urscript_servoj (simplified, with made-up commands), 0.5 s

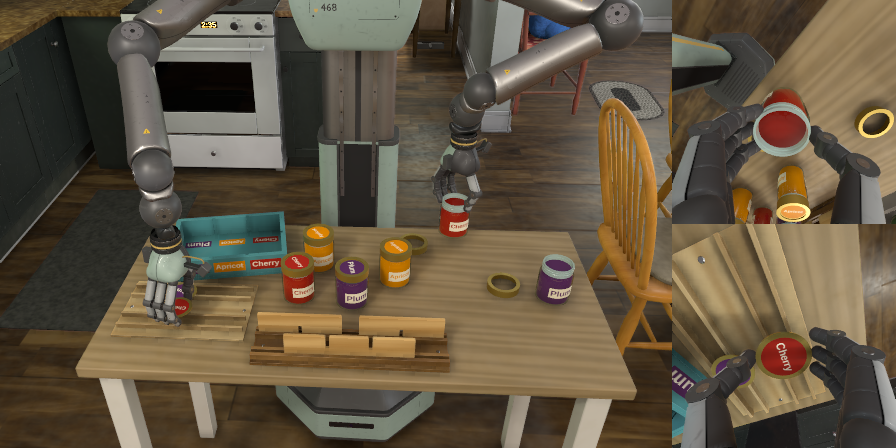R joints 72 38 -109 63 -54 -2 133, 582 -342 857, 4 -1 -100, 96 -26 5, 62, tips 0 -41 145, 23 37 147, 0 39 147, -23 38 147. L joints 72 60 -123 136 -58 -40 17, 234 254 925, -1 0 -100, 78 63 -1, 57, tips 0 36 144, 23 -31 146, 0 -39 147, -23 -31 146. Torso joints 913. Base. Camera 1536 79 1703, -83 -8 -55, -8 100 -2
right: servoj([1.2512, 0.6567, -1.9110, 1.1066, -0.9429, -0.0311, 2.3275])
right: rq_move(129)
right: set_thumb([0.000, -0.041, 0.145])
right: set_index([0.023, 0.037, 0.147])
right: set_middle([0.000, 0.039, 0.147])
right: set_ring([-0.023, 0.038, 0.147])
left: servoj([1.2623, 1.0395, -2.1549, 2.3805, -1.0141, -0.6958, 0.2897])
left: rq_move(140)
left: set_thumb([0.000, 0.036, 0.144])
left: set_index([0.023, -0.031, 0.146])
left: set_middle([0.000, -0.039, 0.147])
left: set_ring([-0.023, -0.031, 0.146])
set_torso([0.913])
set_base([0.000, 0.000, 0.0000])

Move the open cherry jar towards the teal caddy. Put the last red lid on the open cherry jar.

right: servoj([1.2505, 0.6552, -1.9113, 1.1022, -0.9420, -0.0286, 2.3253])
right: rq_move(133)
right: set_thumb([0.000, -0.040, 0.145])
right: set_index([0.023, 0.036, 0.147])
right: set_middle([0.000, 0.037, 0.147])
right: set_ring([-0.023, 0.038, 0.146])
left: servoj([1.2604, 0.9843, -2.1378, 2.3875, -1.0555, -0.6953, 0.4405])
left: rq_move(170)
left: set_thumb([0.000, 0.000, 0.132])
left: set_index([0.023, -0.013, 0.142])
left: set_middle([0.000, -0.012, 0.141])
left: set_ring([-0.023, -0.012, 0.141])
